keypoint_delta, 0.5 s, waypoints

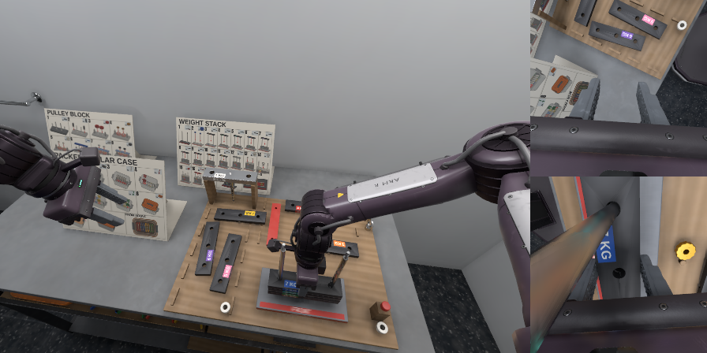R 104 653 251, -1 100 -9, 13 9 99, 50. L -322 404 307, 30 92 23, 22 17 -96, 45. Base. Camera 762, 0 70 71, 100 0 0

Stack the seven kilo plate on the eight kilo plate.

R500500500498498485502501514 L500500499 B500500500
